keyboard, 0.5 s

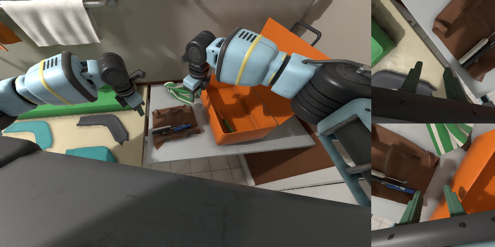R 44 391 395, -1 100 9, 65 -7 76, 40. L -207 423 343, 0 99 10, 71 7 -70, 40. Base. Head 9 57. Camera 1308, 0 84 54, 100 0 0

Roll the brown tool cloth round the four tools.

R> a8 f14 s20 k2 q17 l1 L> d17 f8 s12 k2 e8 z2
